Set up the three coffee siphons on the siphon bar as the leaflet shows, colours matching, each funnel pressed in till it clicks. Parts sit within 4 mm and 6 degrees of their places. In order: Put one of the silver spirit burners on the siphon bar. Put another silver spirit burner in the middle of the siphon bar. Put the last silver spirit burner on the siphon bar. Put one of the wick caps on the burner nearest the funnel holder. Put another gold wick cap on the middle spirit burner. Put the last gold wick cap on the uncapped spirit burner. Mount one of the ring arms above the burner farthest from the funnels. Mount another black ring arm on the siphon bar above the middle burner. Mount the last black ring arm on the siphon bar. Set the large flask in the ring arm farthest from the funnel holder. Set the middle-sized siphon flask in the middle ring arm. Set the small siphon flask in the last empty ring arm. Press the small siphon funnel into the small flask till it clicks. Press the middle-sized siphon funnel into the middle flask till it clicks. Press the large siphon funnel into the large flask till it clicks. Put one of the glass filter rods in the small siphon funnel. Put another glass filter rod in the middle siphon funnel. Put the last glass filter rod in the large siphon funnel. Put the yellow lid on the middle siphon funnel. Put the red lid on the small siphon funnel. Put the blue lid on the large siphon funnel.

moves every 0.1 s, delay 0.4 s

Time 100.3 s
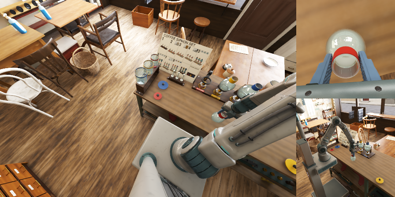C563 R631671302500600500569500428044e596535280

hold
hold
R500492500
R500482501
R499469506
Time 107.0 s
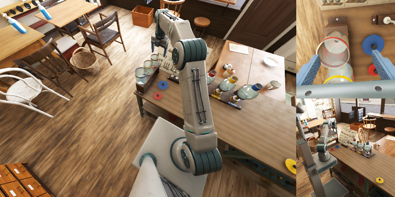C563 R518630411500600500585499448089e537561325

hold
R500502500
R500510500500499501500
R501520500
R501530500
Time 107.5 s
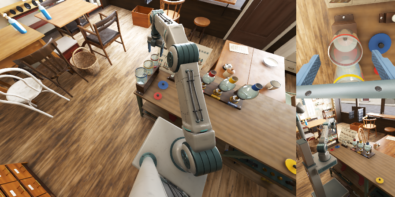C563 R514632413500600500585500448089e533567327

R500534501
R500531500
R501523500
R501511500
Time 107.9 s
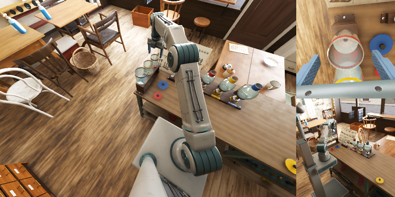C563 R514637413499600500586500449089e534568328

hold
R500500500
R500500500500500500460
R500500500500500500460
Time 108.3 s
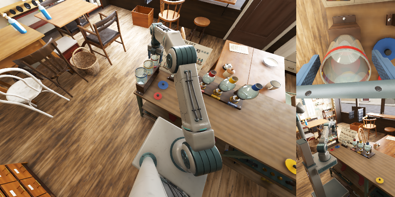C563 R514649413499600500586500449089e534571329

R500500499500500500460
R500500499500500500490
R500500500500500500490
R500500500500500500490
